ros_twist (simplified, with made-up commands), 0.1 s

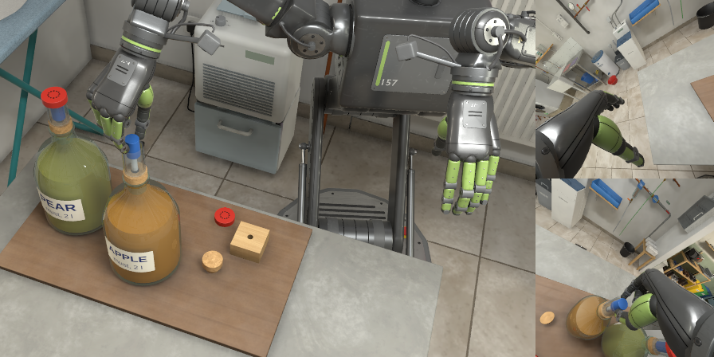R 447 -521 333, 0 -1 -100, 86 -50 1, 11, tips 15 27 124, 15 63 126, 6 44 69, -10 41 61, -22 40 56. L 484 -38 326, 0 0 -100, -100 0 0, 96, tips 15 12 123, 21 -106 124, 4 -106 125, -13 -107 122, -28 -104 102. Camera 1135 -353 1033, -66 5 -75, -1 100 7

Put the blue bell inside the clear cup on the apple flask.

right_twist: {linear: {x: 0.000, y: 0.000, z: 0.000}, angular: {x: 0.00, y: 0.00, z: 0.00}}
right_gripper: {position: 0.018}
right_thumb: {thumb_x: -0.001, thumb_y: -0.013, thumb_z: 0.001}
right_index: {index_x: 0.000, index_y: 0.012, index_z: 0.001}
right_middle: {middle_x: 0.000, middle_y: 0.000, middle_z: 0.000}
right_ring: {ring_x: 0.000, ring_y: 0.000, ring_z: 0.000}
right_little: {little_x: 0.000, little_y: 0.000, little_z: 0.000}
left_twist: {linear: {x: 0.000, y: 0.000, z: 0.000}, angular: {x: 0.00, y: 0.00, z: 0.00}}
left_gripper: {position: 0.096}
left_thumb: {thumb_x: 0.000, thumb_y: 0.000, thumb_z: 0.000}
left_index: {index_x: 0.000, index_y: 0.000, index_z: 0.000}
left_middle: {middle_x: 0.000, middle_y: 0.000, middle_z: 0.000}
left_ring: {ring_x: 0.000, ring_y: 0.000, ring_z: 0.000}
left_little: {little_x: 0.000, little_y: 0.000, little_z: 0.000}
